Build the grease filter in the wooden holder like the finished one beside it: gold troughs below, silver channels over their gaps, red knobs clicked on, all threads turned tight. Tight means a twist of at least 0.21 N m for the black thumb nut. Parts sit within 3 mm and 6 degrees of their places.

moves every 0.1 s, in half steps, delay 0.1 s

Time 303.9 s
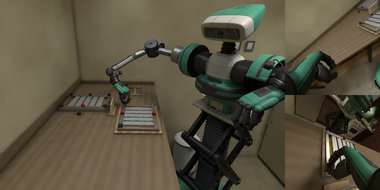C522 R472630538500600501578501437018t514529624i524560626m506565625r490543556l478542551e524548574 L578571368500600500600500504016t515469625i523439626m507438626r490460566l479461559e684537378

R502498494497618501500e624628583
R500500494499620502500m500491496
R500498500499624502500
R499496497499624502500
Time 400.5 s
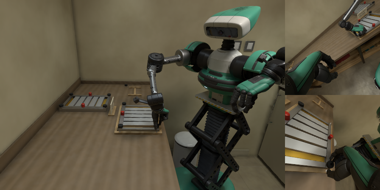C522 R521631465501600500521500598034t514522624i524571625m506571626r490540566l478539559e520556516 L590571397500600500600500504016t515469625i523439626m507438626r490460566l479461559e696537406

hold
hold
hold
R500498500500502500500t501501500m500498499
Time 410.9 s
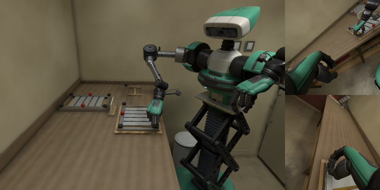C522 R521631465501600501447501415019t514529624i524562625m506564625r490542556l478542551e514554564 L590571397500600500600500504016t515469625i523439626m507438626r490460566l479461559e696537406

R497498501500616500500
R497498501502616501500e496532401
R499498502502618501500
R499498502502618501500e510536398
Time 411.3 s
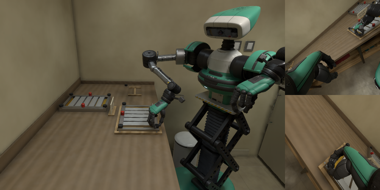C522 R521631465500600499402500481019t514529624i524562625m506564625r490542556l478541551e513561546 L590571397500600500600500504016t515469625i523439626m507438626r490460566l479461559e696537406

R499500502503616499500e516528404
R502498501503586499500e515508427
R502498501503542499500
R501498503
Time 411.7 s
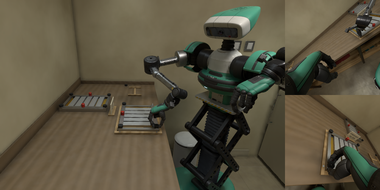C522 R521631465500600500408500540019t514529624i524561625m506564625r490542556l478541551e516564532 L590571397500600500600500504016t515469625i523439626m507438626r490460566l479461559e696537406

hold
Rt503515496i498493498
Rt501507498i499496499m500496498
R502498501500496500500t499500500i500500499m500501500
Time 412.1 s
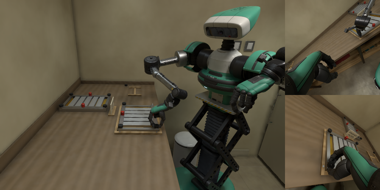C522 R521631465500600500408500540020t515528624i524562625m506564625r490542556l478541551e516564532 L590571397500600500600500504016t515469625i523438626m507438626r490460566l479461559e696537406

R501498503500494500500t499499500i500501500
R501498503500494500500t499498500i500501500m500502500
R503498503500468500500t499498500i500502500m500502500
R503500503499426502500t500497500i500503500m500503500e486470552
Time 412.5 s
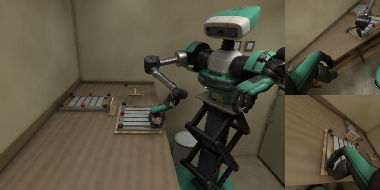C522 R521631465500600500405500531024t514526624i524565626m506566625r490542556l478541551e515563534 L590571397500600500600500504016t515469625i523439626m507438626r490460566l479461559e696537406

R501498503497396501500t500496500i500507500m500505500r500498503l500499503
R501498503498386499500t501497500r500498506e489458593
R501498503500384500500r500498506l501497504
R502498501499384502500i499501500r500500503l501499505e502464598
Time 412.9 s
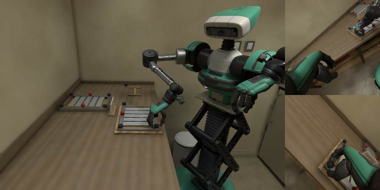C522 R521631465500600501410500456033t515523624i524571626m506571625r490540561l478540554e513555551 L590571397500600500600500504016t515469625i523439626m507438626r490460566l479461559e696537406

R500498500497384501500m501500500r500500502
R500498500498386499500r500500502e510462569
R500498500498402499500l500500502e508454532
R499498497498428499500r500500502e504450501
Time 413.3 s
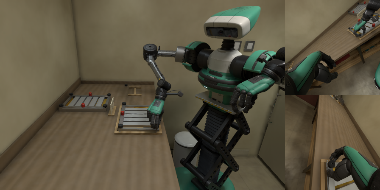C522 R522631466500600501467501406034t515523624i523571626m507571625r490540564l479539558e514548564 L590571397500600500600500504016t515469625i523439626m507438626r490460566l479461559e696537406

R499498497498446499500r500500502
R500500500498452499500
R498498499498452499500
R496498499500452500500e498506493
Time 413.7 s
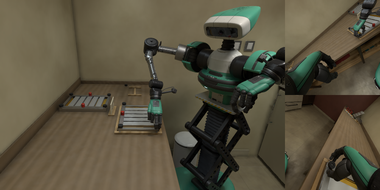C522 R522631465500600500503500400034t515523624i523571626m507571625r490540565l479539559e515539561 L590571397500600500600500504016t515469625i523439626m507438626r490460566l479461559e696537406

R496498499500450500500
R499500502500446500500e495574520
R499498502498446499500e498574512
R499500502500436500500
